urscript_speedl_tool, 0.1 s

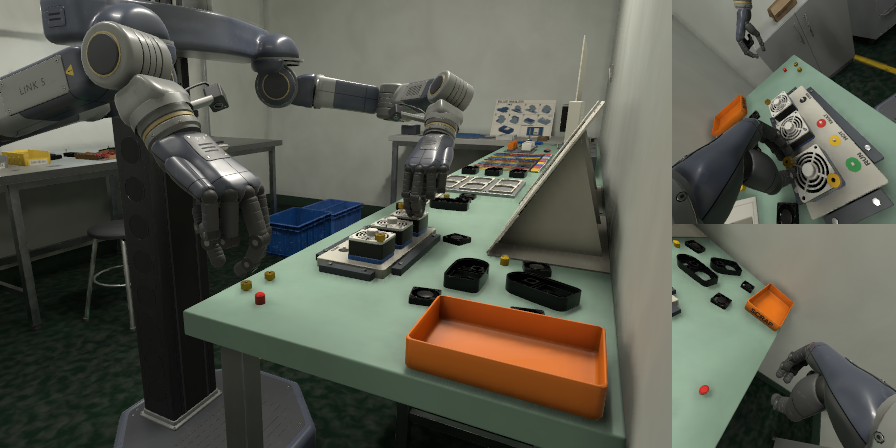R -113 169 483, 0 100 0, 88 0 -47, 23, tips 15 28 125, 23 66 126, 6 66 125, -10 40 66, -21 39 59. L 155 197 852, 0 100 1, 48 -1 88, 17, tips 15 -31 125, 24 -62 125, 6 -62 125, -10 -40 65, -22 -40 58. Base. Camera 267, 0 26 97, 100 0 0

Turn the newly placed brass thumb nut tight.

speedl(in_tool([0.000, 0.000, 0.000, 0.00, 0.00, 0.00]), a=5) # right
rq_move(194) # right
set_thumb([0.000, 0.000, 0.000]) # right
set_index([0.000, 0.000, 0.000]) # right
set_middle([0.000, 0.000, 0.000]) # right
set_ring([0.000, 0.000, 0.000]) # right
set_little([0.000, 0.000, 0.000]) # right
speedl(in_tool([0.000, 0.000, 0.000, 0.02, 0.02, -1.49]), a=5) # left
rq_move(212) # left
set_thumb([0.000, 0.000, 0.000]) # left
set_index([0.000, 0.000, 0.000]) # left
set_middle([0.000, 0.000, 0.000]) # left
set_ring([0.000, 0.000, 0.000]) # left
set_little([0.000, 0.000, 0.000]) # left
set_base([0.000, 0.000, 0.00])
